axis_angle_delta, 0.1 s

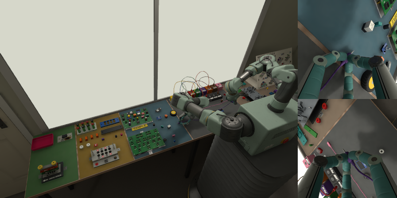R 412 -212 134, 15 -47 -87, -26 83 -50, 4, tips 0 -7 144, 12 4 145, -10 4 145. L 460 216 15, 8 65 -75, 9 75 66, 5, tips 0 8 143, 11 -3 144, -11 -3 144. Base. Camera -318 757 1099, 70 -25 -67, -35 -93 -2

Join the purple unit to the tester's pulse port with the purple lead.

right position: 0.0 0.0 0.0; rotation: -0.99 0.09 -0.04 0.1; gripper: 0.2; thumb: 0.1 0.0 0.1; index: -2.1 -0.2 -1.2; middle: 2.1 -0.3 -1.3
left position: 0.0 0.0 0.0; rotation: -0.92 0.40 0.00 0.1; gripper: 0.0; thumb: 0.0 -0.4 -0.2; index: -1.5 0.4 -0.7; middle: 1.5 0.4 -0.7
base: 0.0 0.0 0.0
